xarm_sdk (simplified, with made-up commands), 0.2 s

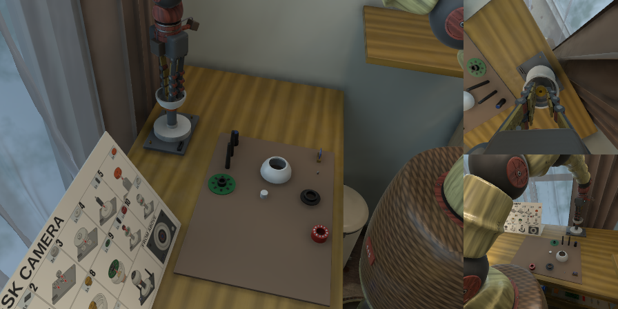R 699 -397 156, 0 0 -100, 78 -63 0, 22. Camera 541 537 829, -2 -72 -69, -100 -4 6
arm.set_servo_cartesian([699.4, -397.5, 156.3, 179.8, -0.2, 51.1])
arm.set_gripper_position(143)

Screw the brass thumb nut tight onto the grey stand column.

arm.set_servo_cartesian([699.4, -398.0, 151.1, 179.9, -0.2, 51.1])
arm.set_gripper_position(74)
